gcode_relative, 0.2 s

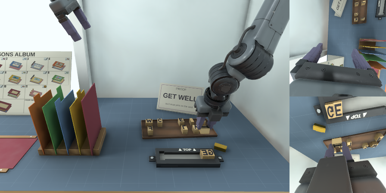R 75 -375 83, 36 -10 -93, 24 97 -1, 29. L 372 2 372, 13 -45 -89, -88 36 -31, 94. Base. Camera -403 -20 442, 87 -25 -41, -28 -96 0

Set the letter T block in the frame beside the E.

T1 G91 G1 X-13.2 Y14.0 Z-0.1 A-0.1 B0.0 C19.0 S19.8
